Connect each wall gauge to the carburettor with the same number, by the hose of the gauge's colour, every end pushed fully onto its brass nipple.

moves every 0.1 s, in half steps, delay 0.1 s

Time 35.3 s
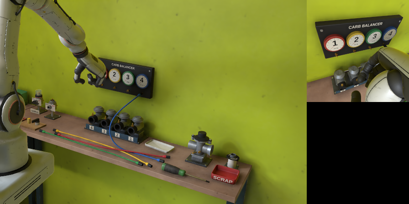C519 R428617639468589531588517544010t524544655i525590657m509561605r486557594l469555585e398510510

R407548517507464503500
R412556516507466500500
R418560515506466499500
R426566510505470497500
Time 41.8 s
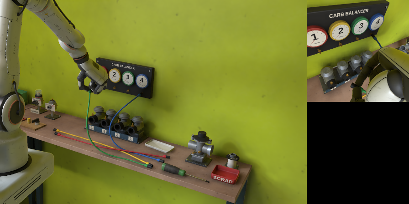C519 R440622633475592532596520517000t525553654i526578657m509564589r486561580l469559573e399511514

R565496507495536489500
R561500512497534488500
R555504518499534487500
R553508522499534487500
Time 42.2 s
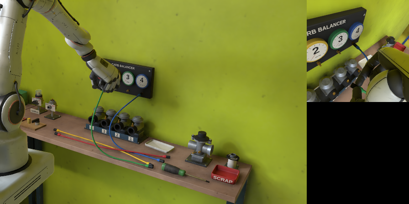C519 R453622634488593534599514494000t525553654i526578657m509564589r486561580l469559573e401513520

R550516528499534487500
R545520531502534487500
R540522534502530487500
R535520535502526487500
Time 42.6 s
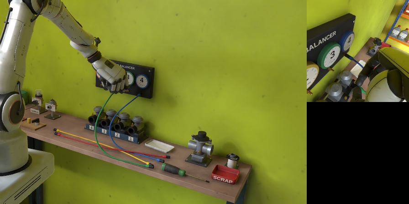C519 R465624640505594535595506469000t525553654i526578657m509564589r486561580l469559573e404519533

R531516535503518489500
R522508529503510493500
R512502521
R507498512
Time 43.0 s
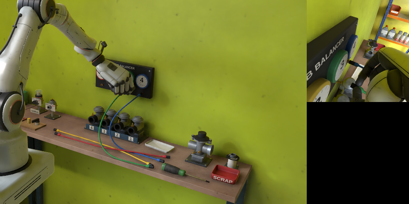C519 R472628648517592534590500456000t525553654i526578657m509564589r486561580l469559573e407527545

hold
Rt502524487
hold
hold
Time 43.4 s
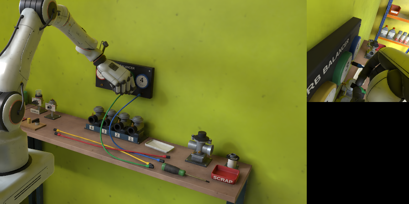C519 R473628649517592535589500455000t525553654i526578657m509564589r486561580l469559573e407528546

hold
R498500501497496502500
R498502504491494505500
R500502504493496504500
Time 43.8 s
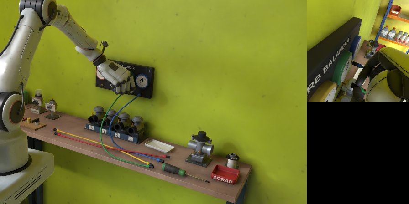C519 R473628650516593534590500457000t525553655i526578657m509564589r486561580l469559573e407528546

R503502505
R504500507
R504498507
R504496507
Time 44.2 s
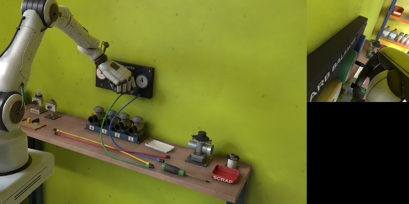C519 R473629651514594531591500458000t525553654i526578657m509564589r486561580l469559573e408530548

R504498507
R504498507
R504498507
R504496507
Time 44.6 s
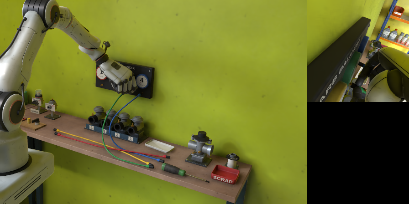C519 R474629653514594531591500458000t525554654i526578657m509564589r486561580l469559573e409531550

R504496507
R503496505500498500500
R504496507
R503496510
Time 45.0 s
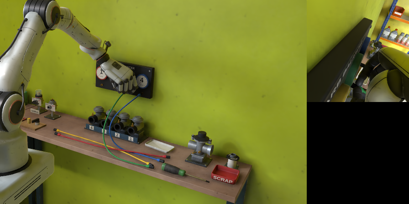C519 R475629654514594531591500458000t525554654i526578657m509564589r486561580l469559573e409532551

R505496511
R505498511
R505498511
R506498513
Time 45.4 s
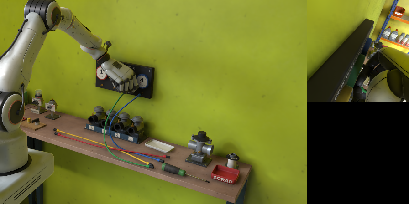C519 R475628655514594531591500458000t523554654i526578657m509564589r486561580l469559573e409533552

R507498515
R508498516
R500500500
hold
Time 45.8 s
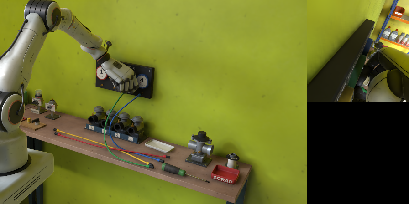C519 R476628656514594531591501458000t522554654i526578657m509564589r486561580l469559573e409533552

R500500500
hold
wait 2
R499498498
R498498497
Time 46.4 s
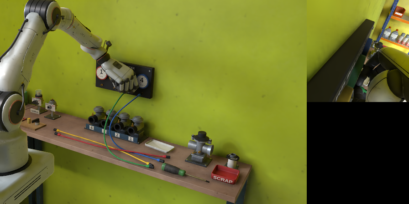C519 R476628655514594531591500458000t522554654i526578657m509564589r486561580l469559573e409533551

hold
hold
Rt502512494i502487493
R500498500t499500500i500499500
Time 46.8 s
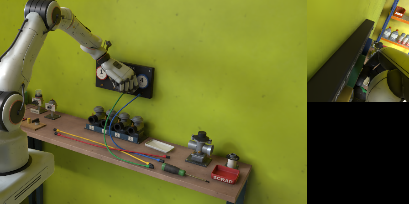C519 R476628655514594531591500459000t523554654i526578657m509564589r486561580l469559573e409532551

Rt500499500i500501500
Rt500498500i500502500
Rt500498500
R499500498t500497500i500502500
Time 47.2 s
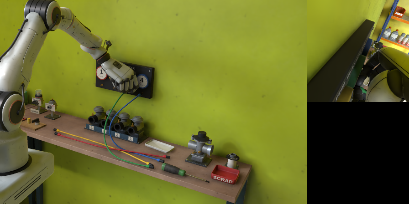C519 R475628655514594531591500459000t522552654i526580657m509564589r486561580l469559573e409533551

R499500498t501491500i499509499m500498506r500499502l501498503
Ri499511499m500497510r500497509l501497505
Rt501495500i499507499m500497511r500499507l501497508
Rt501499500i500501500m499500509r500499504l500499505
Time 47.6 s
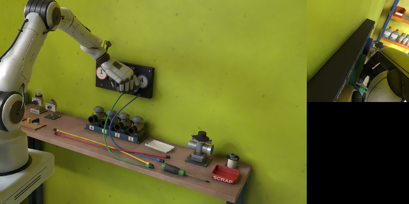C519 R475628656514594531591500459011t523543654i525591656m509561599r486558587l470556578e409533551

R500494496m499501506r500500503
R499488494m500500503r500500503l501500502
R497478490m500500502r500500503l501500502
R492468486498498501500r500500503l501500502
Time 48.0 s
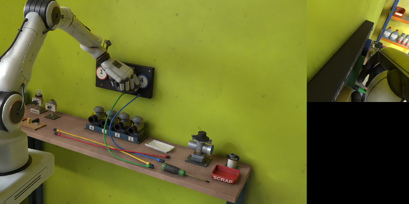C519 R475627655514594531591500459011t524543655i525590656m509561604r486558590l470556582e409532551

R481458481498492501500l500500502
R466456474499484503500r500499502l500500502
R450456467499476505500
R439458465499470505500r500499501
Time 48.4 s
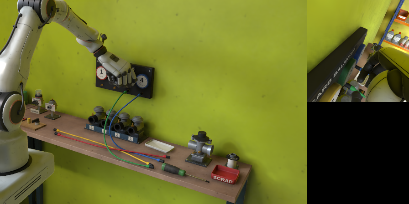C519 R469619651510594532594501467011t524543655i525590656m509561605r486558593l469556584e407526544

R431466467499466505500
R427476472500466507500
R425486477500466507500
R424494483500464507500
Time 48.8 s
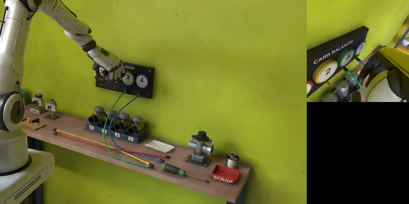C519 R452612644497595532600505494011t524543655i525590656m509561605r486557593l469556584e400515526

R419502490501464506500
R420508499501464506500
R420516504501464506500
R424524509502464508500
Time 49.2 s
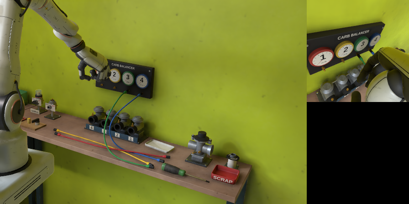C519 R433614643485594530597509521011t524543655i525590656m509561605r486557593l469556584e397512518

R423532512504464507500
R427538514503464505500
R430546512503464505500
R437552512505464504500
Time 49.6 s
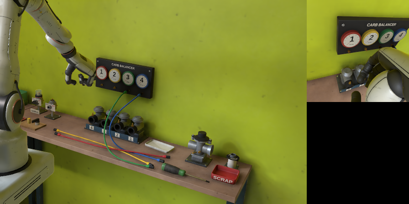C519 R418621646476593527589511544011t524543655i525590656m509561605r486557593l469556584e396512518

R444560513505466504500
R451572511507464503500
R459582509507464500500
R465590505507466500500
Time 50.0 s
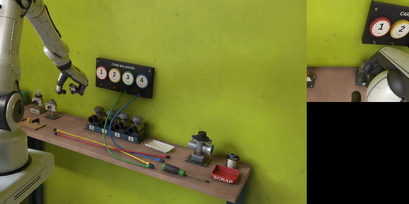C519 R406635648468592522574510566011t524543655i525590656m509561605r486557593l469556584e396514524

R474584504507470500500
R486562499504480500500
R493540497503488501500
R498532497504490500500
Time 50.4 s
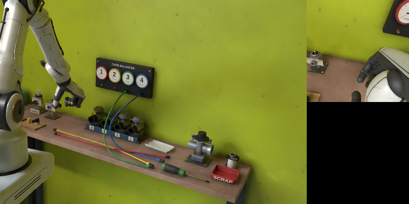C519 R400652649465592518559507580011t524543655i525590656m509561605r486557593l469556584e398519535

R498534497503490498500
R496536498503490498500
R492554495505486497500
R491576494509480495500
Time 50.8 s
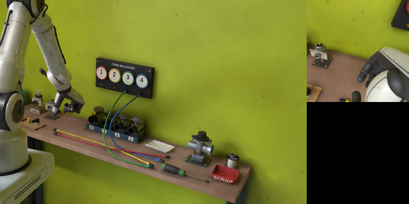C519 R399661649465592517552504586011t524543655i525590656m509561605r486557593l469556584e400523541

R493582492507482496500
R493570492505488497500
R497544495504494500500
R499528494
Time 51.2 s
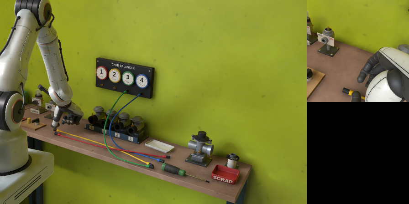C519 R397675648466592517543499590011t524543655i525590656m509561605r486557593l469556584e402530550

R501512497
hold
hold
R494502501500502500500t500501500
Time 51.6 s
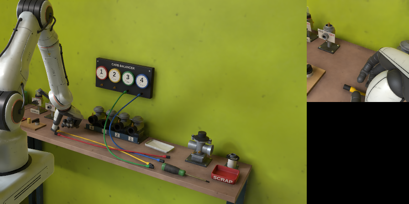C519 R397678648465592518543499590011t524543655i525590656m509561605r486557593l469556584e402532552

R485508507t500505500i500495500
R482512509501502502500
R484514508503502501500i500495500
R492512502t500502500i500495500
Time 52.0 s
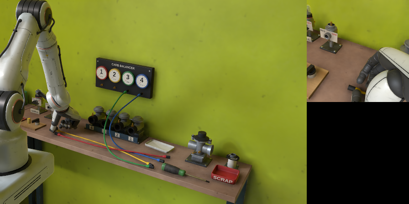C519 R394681650465592519544499590004t524548655i525586657m509561605r486557593l469556584e401534555

R497512499t500502500i500495500
Rt500503500i501495500
R499500498t500503500i501495500
Rt500504500i501495500
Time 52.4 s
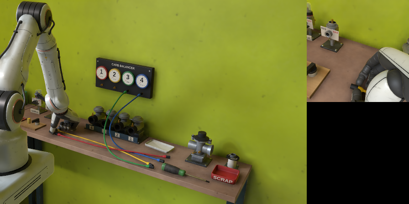C519 R393682650465592519544498590000t524551655i526580657m509561605r486557593l469556584e400536556

R501498497t500499500i500498500
Rt501503498i500497497m500500499r500500499l501500499
Rt501507496i501493495m500500496r500500496l501500496
Rt502510495i502491495m500500495
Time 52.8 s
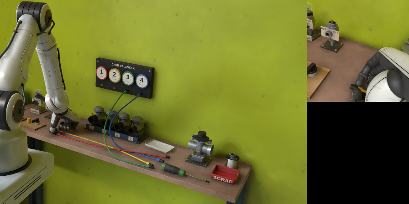C519 R393682650465592519544498590000t524551654i526578656m509561604r486557593l470556584e400536556

Rt501509496m500500495r500500496l501501496
Rt501510496i501491496m500500495r500500496l501501496
Rt501511495i501490495m500500496r500501496
R501492497t502518491i503483490m500500496r500501496l500501497
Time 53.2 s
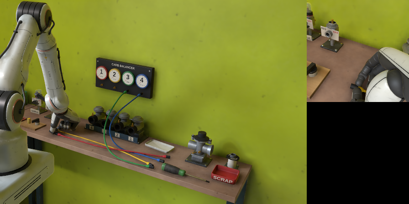C519 R393682650465592519544498590000t525552654i526578656m509562597r486557586l470557578e400536556

R501484497t503522488i504479487m500500496r500501496l500501497
R500468500498502501500t502518491i503483490m500500496r499501496l500501497
R500454500t501514493i501487492m500500496r499501496l500501497
R500436500496508505500t501513494i501488493m500501496l500501497
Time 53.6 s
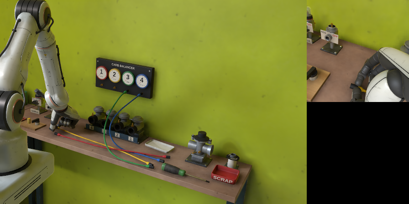C519 R393676650465592519545499589000t525552654i527578657m509562591r486558581l469558574e400532552

R500420500492514510500t502515492i503485491r500502498l500501498
R498402501490520511500t502518491i503483490m500502499
R500396500489526509500t502520489i501481488r500502499
R503392498489530509500t504523487i498479486r499502499
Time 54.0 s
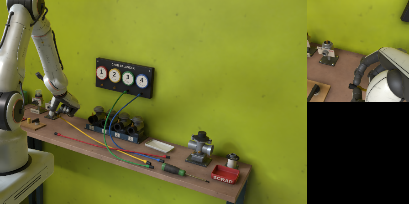C519 R393657650461590519558508581000t523553654i531578657m509564589r486560579l469559572e397522539

R506398494488532507500t505523487i500478485
R512404493489534505500i504477484
R522416489491534501500
R532424488493536500500
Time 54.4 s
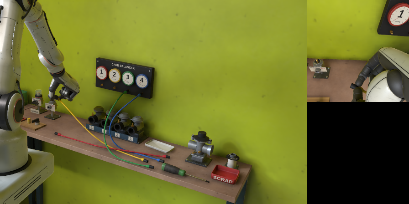C519 R396637649462590522576516564000t523553654i526578657m509564589r485561579l469560572e394515526

R540434485495536499500
R549446484495536496500
R557452486495536496500
R563460488495536496500
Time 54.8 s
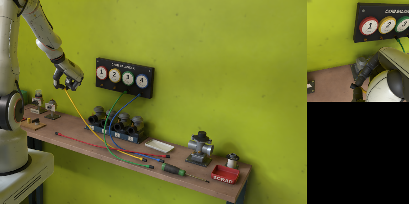C519 R405625647469591528589517543000t523553654i526578657m509564589r485561579l469560572e394513520

R569468486496536493500
R572476487498536492500
R573482489498536492500
R574488495497538490500
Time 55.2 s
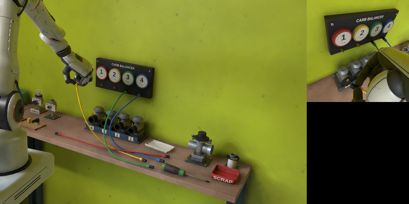C519 R422619644482593533598513515000t523553654i526578657m509564589r485561579l469560572e395513520

R574496499497538490500
R569504505498536492500
R566510509499536491500
R563518515501536490500
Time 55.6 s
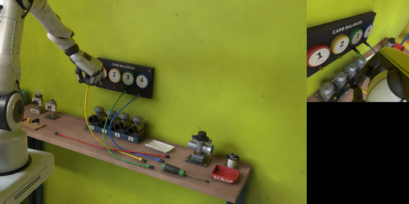C519 R436619645495594534599509491000t523553654i526578657m509564589r485561579l469560572e396515526

R560526522501536490500
R554530528501536490500
R549532531503534489500
R540528532502524492500
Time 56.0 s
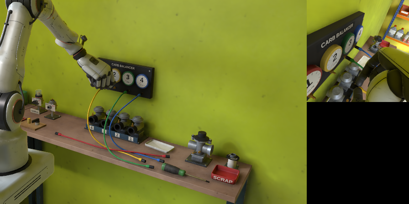C519 R449624651510593534594503465000t523553654i526578657m509564589r485561579l469560572e399522540

R533520531503516493500
R524510525
R512502516
R507496508
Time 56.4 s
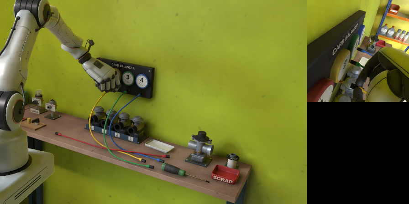C519 R456629657517593534589500455000t523553654i526578657m509564589r485561579l469560572e401530551

hold
R502498499
hold
hold
R500496500498500501500
